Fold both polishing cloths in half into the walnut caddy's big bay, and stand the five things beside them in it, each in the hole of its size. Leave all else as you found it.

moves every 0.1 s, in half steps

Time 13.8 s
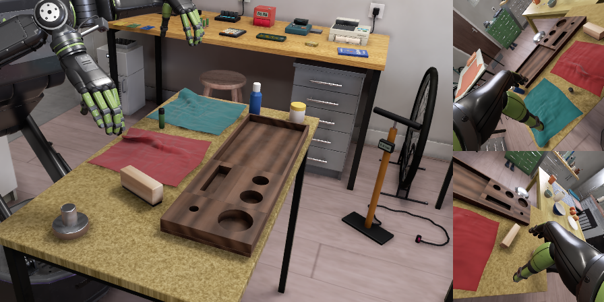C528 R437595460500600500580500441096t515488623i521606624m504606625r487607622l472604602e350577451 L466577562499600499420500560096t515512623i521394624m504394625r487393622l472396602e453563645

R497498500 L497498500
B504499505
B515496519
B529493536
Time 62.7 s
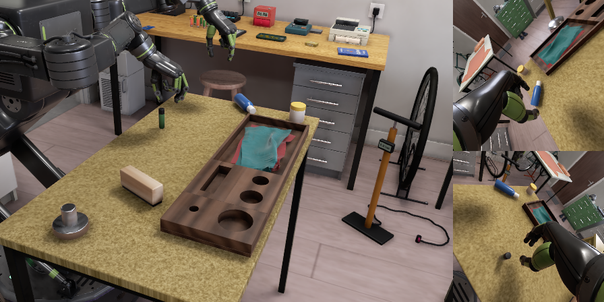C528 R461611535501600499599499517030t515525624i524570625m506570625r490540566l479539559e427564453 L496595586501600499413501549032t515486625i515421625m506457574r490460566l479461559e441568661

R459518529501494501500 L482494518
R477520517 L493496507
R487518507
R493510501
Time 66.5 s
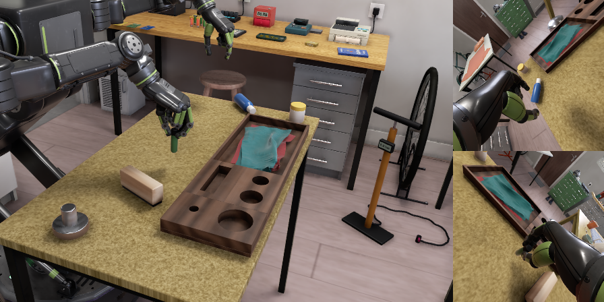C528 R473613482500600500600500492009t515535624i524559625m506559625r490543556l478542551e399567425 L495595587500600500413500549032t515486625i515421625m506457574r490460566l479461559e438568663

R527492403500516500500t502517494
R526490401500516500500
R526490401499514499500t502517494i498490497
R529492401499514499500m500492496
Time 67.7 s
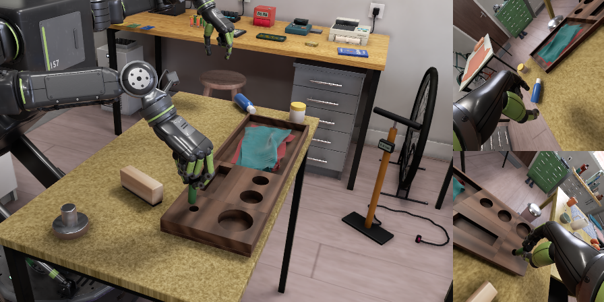C528 R489613431500600500595500467008t515535624i524559625m506558625r490543556l478542551e391569421 L495594587500600500413500549032t515486625i515421625m506457574r490460566l479461559e438568663

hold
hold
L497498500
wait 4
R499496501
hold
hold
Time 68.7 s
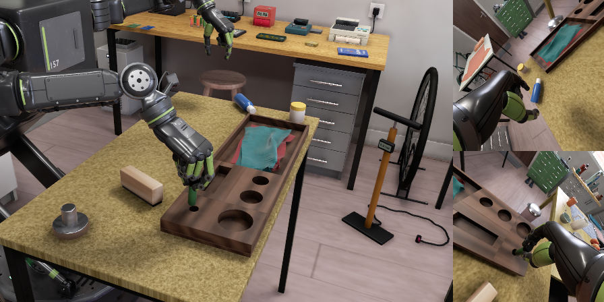C528 R489613431500600499595500467008t515535624i524559625m506558625r490543556l478542551e391569421 L495594587500600500413500549032t515486625i515421625m506457574r490460566l479461559e438568663

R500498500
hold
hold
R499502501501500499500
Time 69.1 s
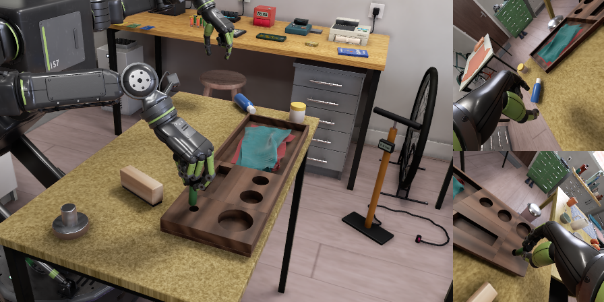C528 R489613431500600499595500467008t515535624i524559625m506558625r490543556l478542551e391569421 L495595587500600500413500549032t515486625i515421625m506457574r490460566l479461559e438568663

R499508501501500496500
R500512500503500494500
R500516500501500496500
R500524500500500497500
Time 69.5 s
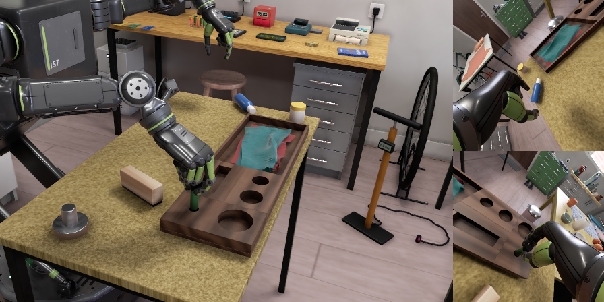C528 R490617432503600501595497467008t515535624i524559625m506558625r490543556l478542551e390571420 L495594587500600500413500549032t515486625i515421625m506457574r490460566l479461559e438568663

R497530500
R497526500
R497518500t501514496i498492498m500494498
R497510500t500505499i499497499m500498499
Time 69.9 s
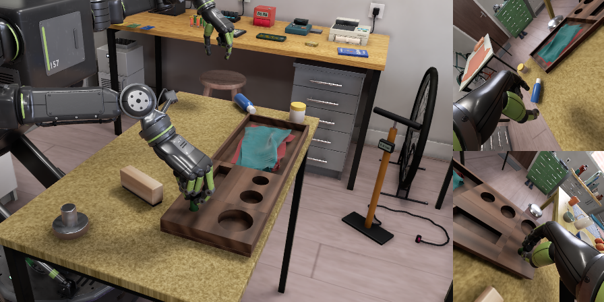C528 R489622432504600501594497467009t515535624i524559625m506558625r490543556l478542551e390573420 L495594587500600500413500549032t515486625i515421625m506457574r490460566l479461559e438568663

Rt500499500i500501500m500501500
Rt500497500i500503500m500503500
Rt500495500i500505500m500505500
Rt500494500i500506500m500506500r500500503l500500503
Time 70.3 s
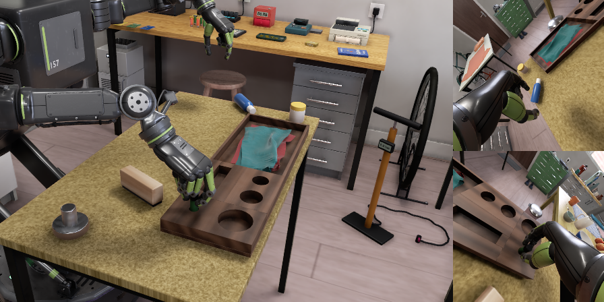C528 R489623432503600501594497467017t515531624i524563625m506563625r490543556l478542551e390573420 L495595587500600500413500549032t515486625i515421625m506457574r490460566l479461559e438568663

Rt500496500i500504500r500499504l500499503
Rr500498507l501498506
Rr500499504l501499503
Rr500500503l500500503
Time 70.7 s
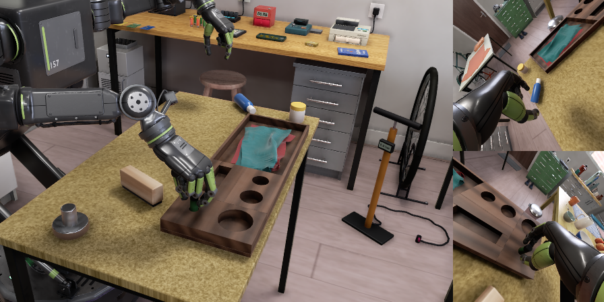C528 R489623432503600501595497467023t515528624i524566625m506566625r490541562l479540557e390573420 L495594587500600500413500549032t515486625i515421625m506457574r490460566l479461559e438568663

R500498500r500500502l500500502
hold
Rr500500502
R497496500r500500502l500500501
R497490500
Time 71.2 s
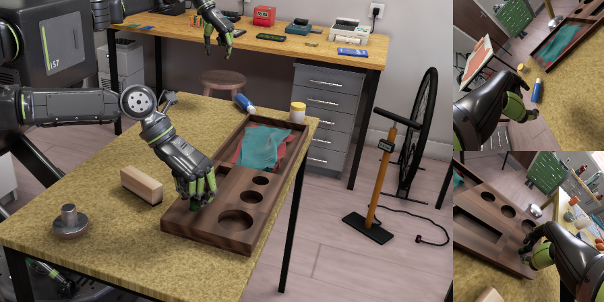C528 R489623432503600501595497467023t515528624i524566625m506566625r490541565l478540559e390573420 L495594587500600500413500549032t515486625i515421625m506457574r490460566l479461559e438568663

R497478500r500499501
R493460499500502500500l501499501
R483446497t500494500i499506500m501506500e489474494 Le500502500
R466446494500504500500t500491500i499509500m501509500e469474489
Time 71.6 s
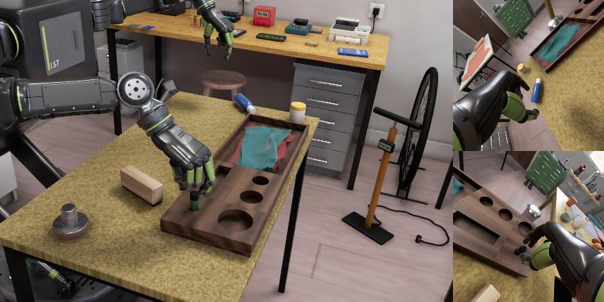C528 R488615431503600501594497467026t515526624i524568625m506567625r490540566l479539560e388570420 L495595587500600500413500549032t515486625i515421625m506457574r490460566l479461559e438568663

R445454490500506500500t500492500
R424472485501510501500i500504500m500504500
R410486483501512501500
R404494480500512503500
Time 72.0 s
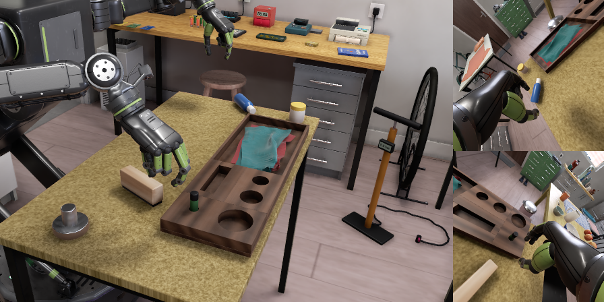C528 R472609428503600500592497460041t515519624i523575625m507575625r490540566l479539560e375567416 L495594587500600500413500549032t515486625i515421625m506457574r490460566l479461559e438568663

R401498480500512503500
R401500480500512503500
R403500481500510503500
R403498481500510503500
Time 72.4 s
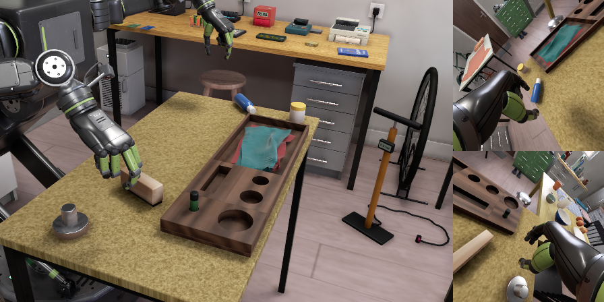C528 R453608424502600500588498453042t515519624i523575625m507575625r490540566l479539560e354569414 L495594587500600500413500549032t515486625i515421625m506457574r490460566l479461559e438568663

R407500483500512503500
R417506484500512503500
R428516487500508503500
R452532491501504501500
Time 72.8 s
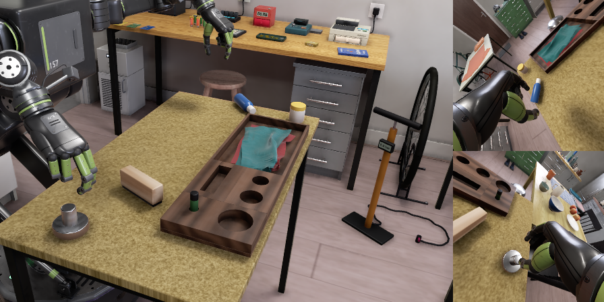C528 R432610420501600499584499445042t515519624i523575625m507575625r490540566l479539560e336570417 L495594587500600500413500549032t515486625i515421625m506457574r490460566l479461559e438568663

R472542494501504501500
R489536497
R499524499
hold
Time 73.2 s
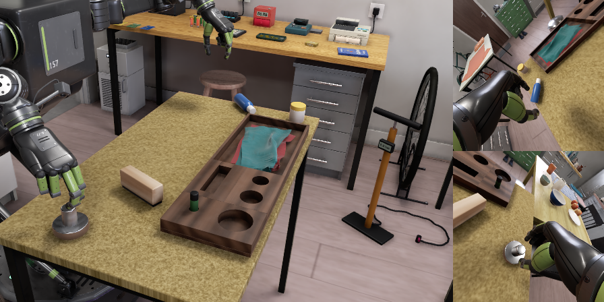C528 R428618419500600500583500444042t515519624i523575625m507575625r490540566l479539560e332570418 L495594587500600500413500549032t515486625i515421625m506457574r490460566l479461559e438568663

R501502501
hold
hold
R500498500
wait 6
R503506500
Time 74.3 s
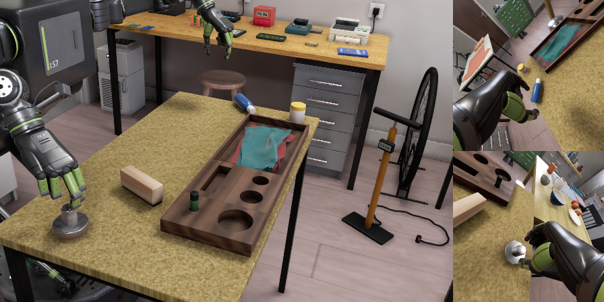C528 R428618419500600500583500444042t515519624i523575625m507575625r490540566l479539560e332570418 L495594587500600500413500549032t515486625i515421625m506457574r490460566l479461559e438568663

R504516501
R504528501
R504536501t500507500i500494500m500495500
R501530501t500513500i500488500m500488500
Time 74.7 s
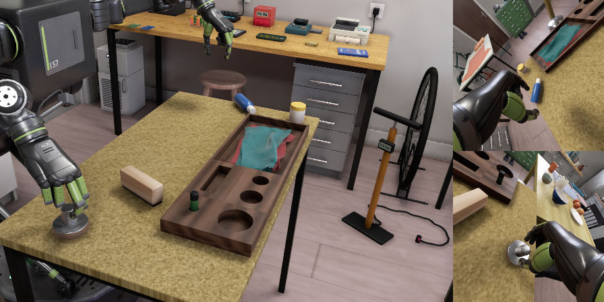C528 R429623420500600500583500444041t515519624i523575625m507575625r490540566l479539560e334571418 L495594587500600500413500549032t515486625i515421625m506457574r490460566l479461559e438568663

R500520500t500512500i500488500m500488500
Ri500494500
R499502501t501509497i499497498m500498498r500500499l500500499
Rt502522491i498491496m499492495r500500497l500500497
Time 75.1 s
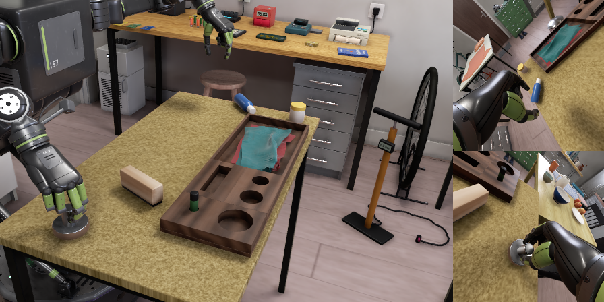C528 R429627420500600500583500444023t515528625i524566626m507566625r490540566l479539560e334571418 L495594587500600500413500549032t515486625i515421625m506457574r490460566l479461559e438568663

Rt504534485i498484494m499486493
Rt504532486r500500497l501500497
Rt504532486i498482494m499484494r500500497l501501497
Rr500500497
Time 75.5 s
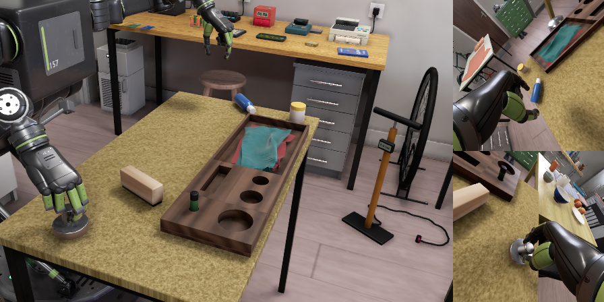C528 R429627420500600500583500444020t515530623i524565625m506566624r491540563l479539556e334571418 L495594587500600500413500549032t515486625i515421625m506457574r490460566l479461559e438568663

Rr500500497l500500498
R501498499r500500497l500500498
R501490499
R501478499
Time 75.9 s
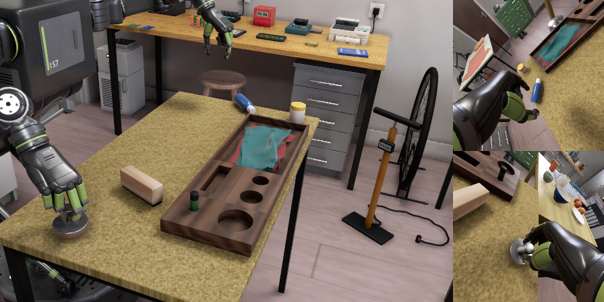C528 R429627420500600500583500444020t515530624i524565625m505565625r491540559l479540553e334571418 L495594587500600500413500549032t515486625i515421625m506457574r490460566l479461559e438568663

R500456500t504532486r499501498l500501499
R501436501
R511416503
R525410503r500501499l500501499
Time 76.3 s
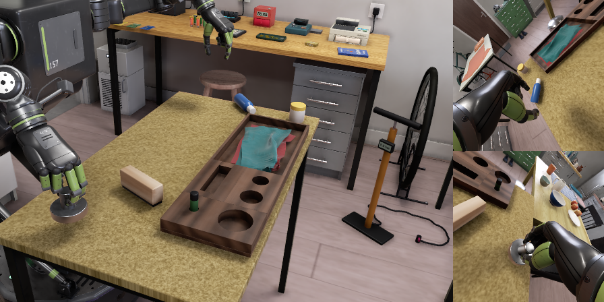C528 R430614420500600500583500444020t515530624i524565625m505565625r490541557l479541552e335570418 L495594587500600500413500549032t515486625i515421625m506457574r490460566l479461559e438568663

R549422505
R572442505e582484483 Le499500499
R588466506m501485493r500502499e595480488
R599484506
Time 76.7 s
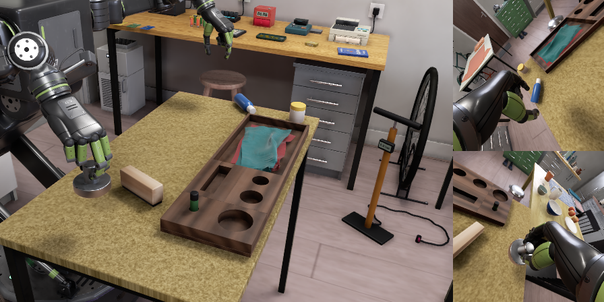C528 R445601420500600500583500444020t515530624i524565625m505565625r490542556l478541551e351567414 L495594587500600500413500549032t515486625i515421625m506457574r490460566l479461559e438568663

R602494506
R602496506
R602498506
R603498508
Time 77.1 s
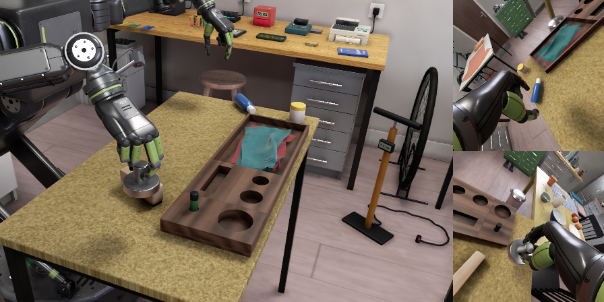C528 R468601422499600500583501444020t515530624i525565625m507565625r490543556l478541551e374565416 L495594587500600500413500549032t515486625i515421625m506457574r490460566l479461559e438568663

R600496508
R600496508
R600496505
R598498505
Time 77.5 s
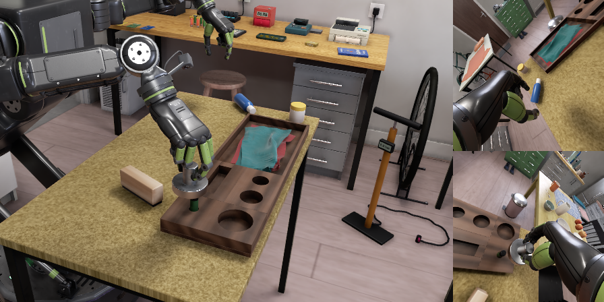C528 R491601423499600500583501444020t515530624i525565625m507566625r490543556l478541551e395564423 L495595587500600500413500549032t515486625i515421625m506457574r490460566l479461559e438568663

R589508505
R576518503
R555528502
R534534500
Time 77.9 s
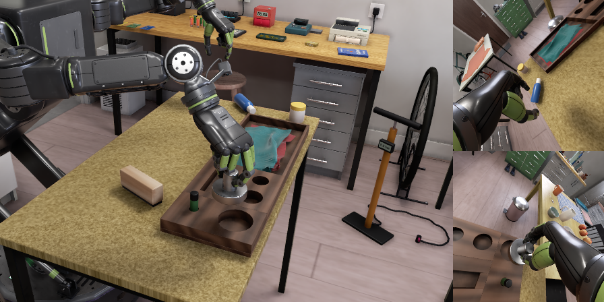C528 R507604424499600501583501444020t515530624i525565625m507566625r490543556l478541551e411565434 L495595587500600500413500549032t515486625i515421625m506457574r490460566l479461559e438568663

R517542497
R509544497499500499500
R503534500
R499522499
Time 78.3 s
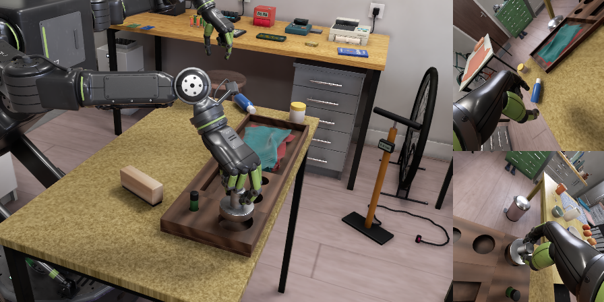C528 R511615425499600500583500444020t515530624i525565625m507566625r490543556l478541551e414570436 L495595587500600500413500549032t515486625i515421625m506457574r490460566l479461559e438568663

hold
R496500499
hold
hold
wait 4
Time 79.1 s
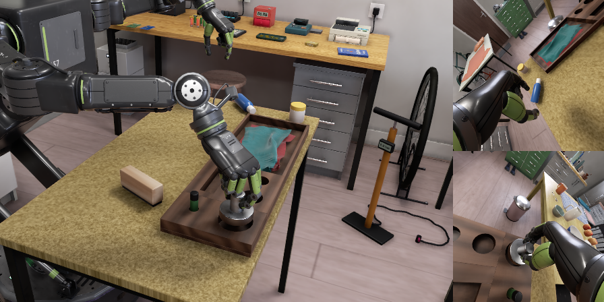C528 R511616424500600500583500444020t515530624i525565625m507566625r490543556l478541551e414570436 L495595587500600500413500549032t515486625i515421625m506457574r490460566l479461559e438568663

R496498501497500500500t505532486i496482493
R496502501494500500500
R496508501
R496514501497500500500
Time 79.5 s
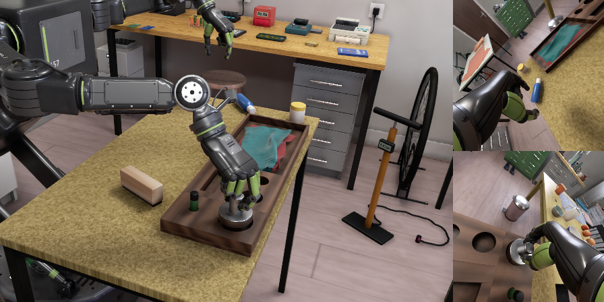C528 R511618424500600497583499444020t516530624i523565625m507565625r490543556l478541551e413571436 L495595587500600500413500549032t515486625i515421625m506457574r490460566l479461559e438568663

R497520500
R497524500
R497522500
R497518500t503525491i498486496m499488495
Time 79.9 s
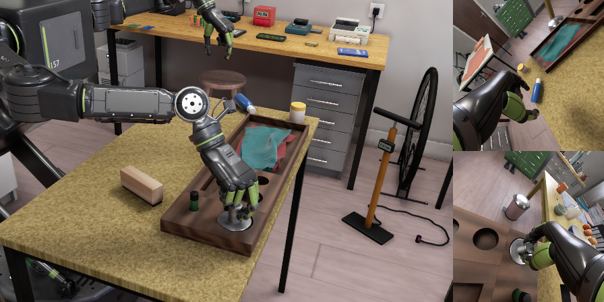C528 R511624424499600497583499444020t516530624i523565625m507565625r490543556l478541551e413573436 L495595587500600500413500549032t515486625i515421625m506457574r490460566l479461559e438568663

R499508501t501509498i499495499m500496499
R499500501t500499500i500501500m500501500
Rt500497500i500503500m501503500
Rt500496500i500505500m500505500
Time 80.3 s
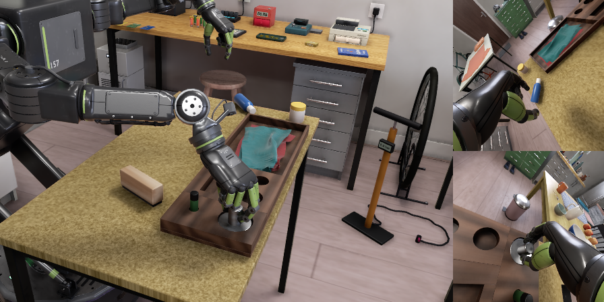C528 R511625425500600497583498444026t515527624i524568625m507568625r490543556l478541551e413574436 L495594587500600500413500549032t515486625i515421625m506457574r490460566l479461559e438568663

R497500500t500493500i500506500m500506500r500498504l500499501
Rt500495500i500503500m500504500r500499504l500498505
Rm500501500r500498507l500499504
hold
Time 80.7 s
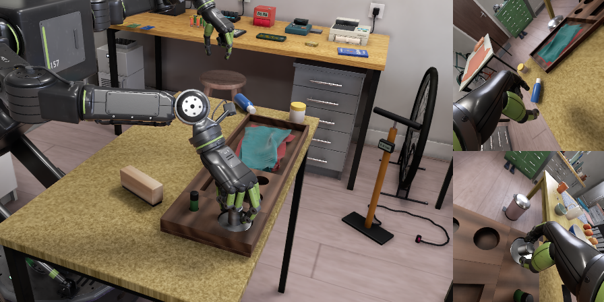C528 R511625425500600497583498444035t515522624i524572625m507573625r490541562l478540555e413574436 L495595587500600500413500549032t515486625i515421625m506457574r490460566l479461559e438568663

Rr500500503l500500502
Rr500500502
Rr500500502
Rl501500502
R499496499r500500501
R499488499
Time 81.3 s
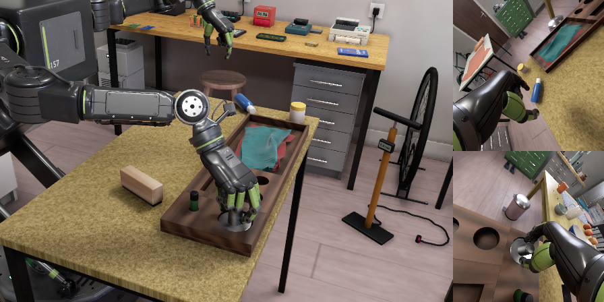C528 R511625424499600496583498444035t515522624i524572625m507572625r490540565l479540558e413574436 L495595587500600500413500549032t515486625i515421625m506457574r490460566l479461559e438568663

R497474500l500500501
R497452500
R496430501l500499501
R486412506
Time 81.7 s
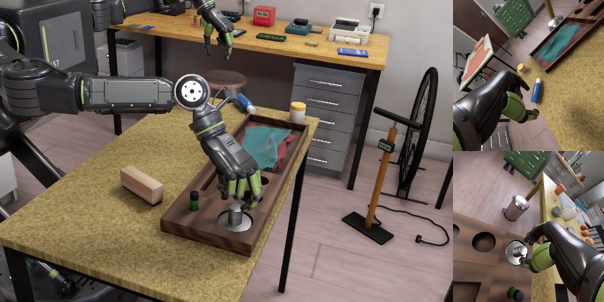C528 R511617424500600496583498444035t515522624i524572625m507572625r490540566l479540559e413570436 L495595587500600500413500549032t515486625i515421625m506457574r490460566l479461559e438568663

R473402510
R463414511
R460434511
R469458508
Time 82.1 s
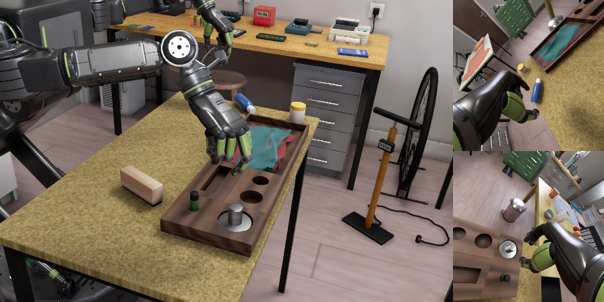C528 R504597427500600496583498444035t515522624i524572625m507572625r490540566l479539560e408561432 L495594587500600500413500549032t515486625i515421625m506457574r490460566l479461559e438568663

R480472506
R490488504
R496494501
hold
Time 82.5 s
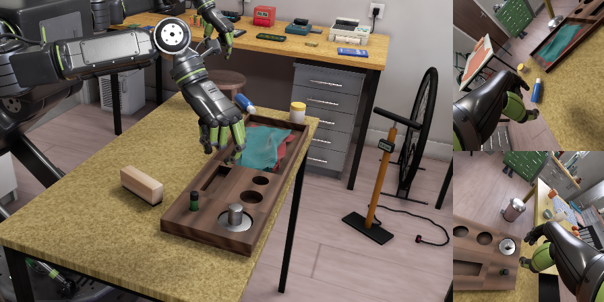C528 R501594428500600496583498444035t515522624i524572625m507572625r490540566l479539560e406560431 L495595587500600500413500549032t515486625i515421625m506457574r490460566l479461559e438568663

hold
B500499500
B503492500
B508480500
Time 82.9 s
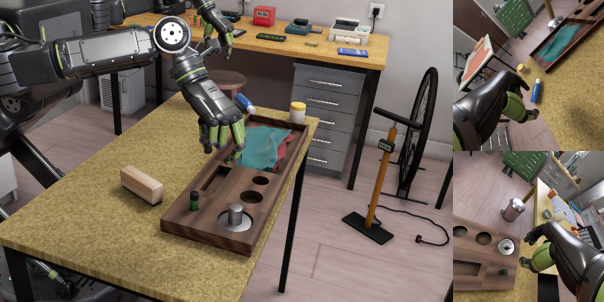C528 R501593427500600496583498444035t515522624i524572625m507572625r490540566l479539560e406560429 L495595586500600499413500549032t515486625i515421625m506457574r490460566l479461559e438568662

B513466500
B517455500
B520449500
B520447500
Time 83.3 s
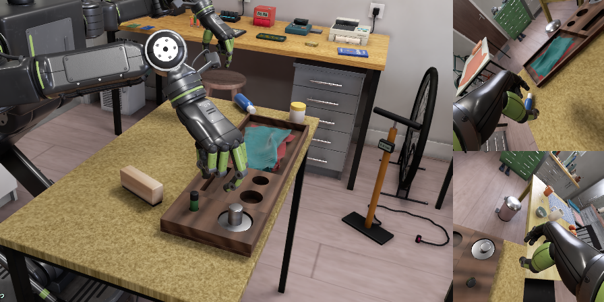C528 R502594403500600497583499444035t515522624i524572625m507572625r490540566l479539560e407560410 L496594562500600500413500549032t515486625i515421625m506457574r490460566l479461559e439568642

B519451500
L497498508500500500500 B516458500
B512469500
B507481500
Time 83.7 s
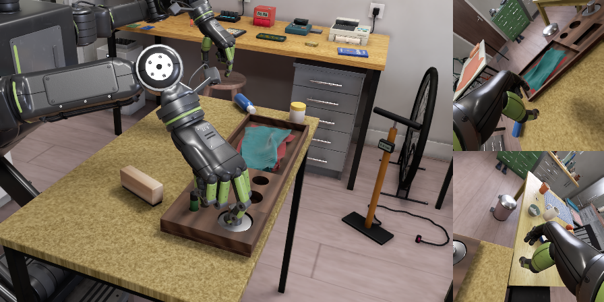C528 R502594385500600497583499444035t515522624i524572625m507572625r490540566l479539560e407560389 L496594544500600501413500549032t515486625i515421625m506457574r490460566l479461559e439568622

hold
hold
hold
hold
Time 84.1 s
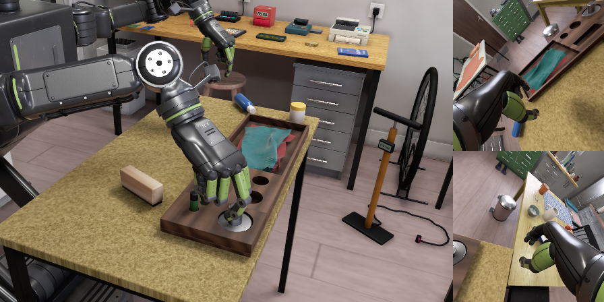C528 R502593386500600496583498444035t515522624i524572625m507572625r490540566l479539560e407560388 L496594546500600500413500549032t515486625i515421625m506457574r490460566l479461559e439568621

hold
hold
hold
hold
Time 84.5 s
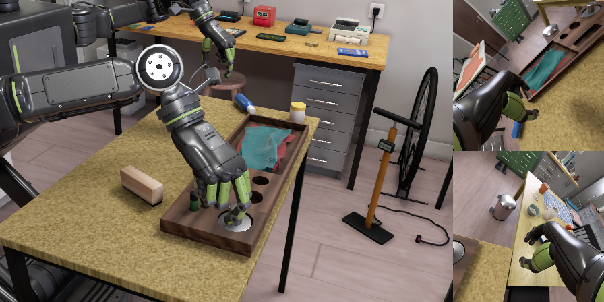C528 R503594385499600496583498444035t515522624i524572625m507572625r490540566l479539560e407560388 L496594544500600500413500549032t515486625i515421625m506457574r490460566l479461559e439568621

hold
hold
Li500499500
Lt500505501i501494501m500500508
Lt500514501i504486501m499491528
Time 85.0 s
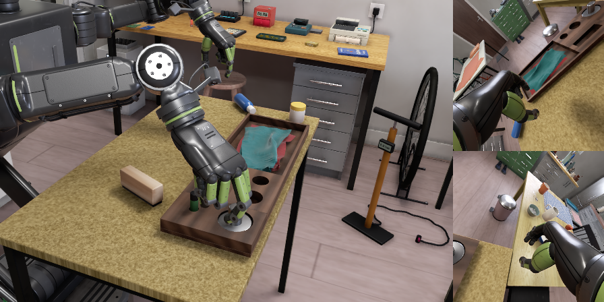C528 R503594385500600496583498444035t515522624i524572625m507572625r490540566l479539560e407560388 L496594545500600500413500549034t515487625i515418626m506457577r490460566l479461559e439568621

Lt500521499i505478499m499465545
Lt500520498i506481498m500443539
Li505489498m501454519
Lm501471503
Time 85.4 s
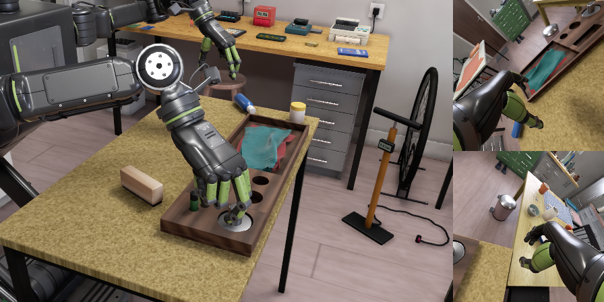C528 R503594385500600496583498444035t515522624i524572625m507572625r490540566l479539560e407560388 L496594545500600500413500549095t515510624i522395624m505406626r490460566l479461559e439568621

Lm501488500
Lt500501500
hold
R494496500 L500498500t500486501i500509501m500510499
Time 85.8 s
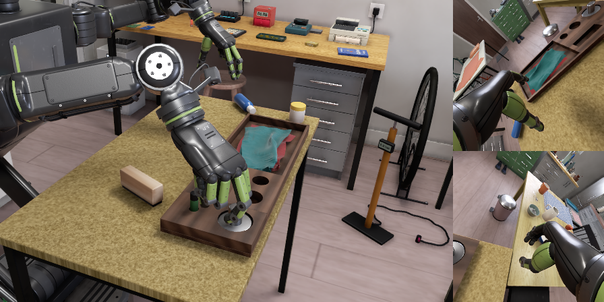C528 R503594385500600496583498444035t515522624i524572625m507572625r490540566l479539560e407560388 L496594545500600500413500549096t515512623i524394624m506394626r490460566l479461559e439568621

R490492501 L506498503500498500500t500488501i500512501m500512499
R480490503500496500500 L517500506500494500500t500487501i500513500m500512500
R462494504500492500500 L534506511500488500500i500511500m500511501
R442498507503488500500 L554514517500482500500i500505500m500505500
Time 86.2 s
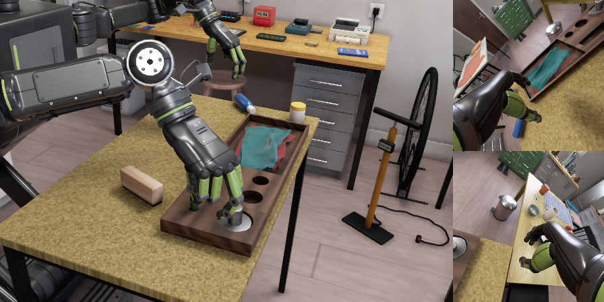C528 R498593386500600496584498446035t515522624i524572625m507572625r490540566l479539560e403560385 L501595546500600500411500545071t515496626i523410625m506409625r490460566l479461559e440569620

R422502509503484500500 L571520523500476500500t500497498i500504500m500505500
R407502511501482501500 L583522527501472499500t500497500i500505500m500505499
R400502512501480501500 L588524529501472499500t500499500i500501500m500502500
R398502514503478500500 L592526530499470499500t500491500i500504500m500504500
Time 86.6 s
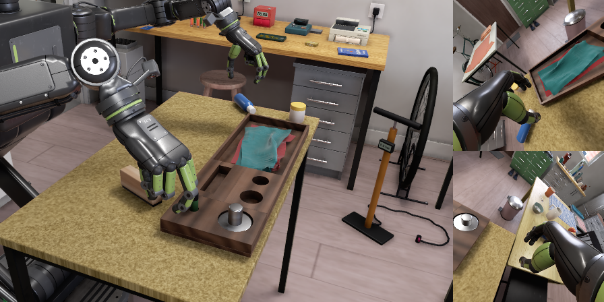C528 R479593388500600497591498458035t515522624i524572625m507572625r490540566l479539560e385562376 L519601552499600500404499526063t515494625i523416625m506415625r490460566l479461559e447570615

R400502515504478501500 L593526532500470497500t501477498i499510500m500509499r500500497l500500498
R400500515504480501500 L593526532500470497500t500500499i500499500m500499500r500501500l501500500
R401500514503480500500 L593526532501470499500t500508500r500500501l500500501e540504458
R405502512501480501500 L593526532501470499500e546498449
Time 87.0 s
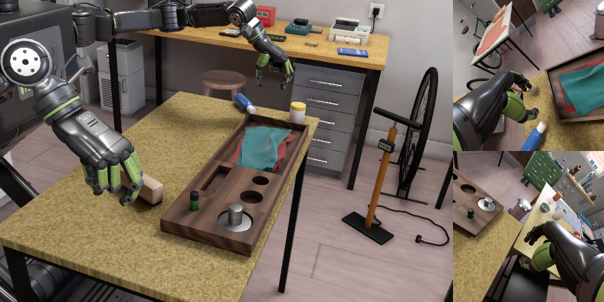C528 R457594392501600499596499473035t515522624i524572625m507572625r490540566l479539560e364565371 L539607559499600500400499504056t515488624i523417626m506416625r490460565l479461559e455572607

R421500511501484501500 L592524530500470497500
R441500508503488503500 L582526529500472497500
R460498505501490501500 L565530523501480499500
R477498503 L545530514500488497500
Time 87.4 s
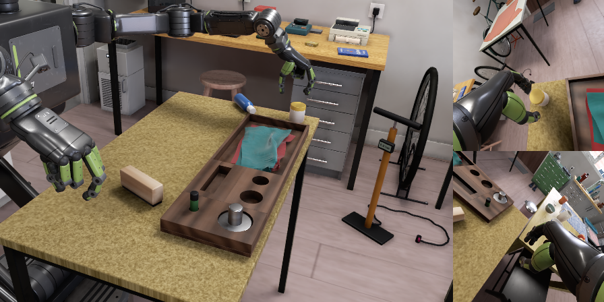C528 R444594393500600499598499483035t515522624i524572625m507572625r490540566l479539560e351567372 L557614565499600500401499484062t515492624i523415625m506415625r490460566l478461560e464573594

R489498503 L524524507500494497500
L510516504
hold
hold
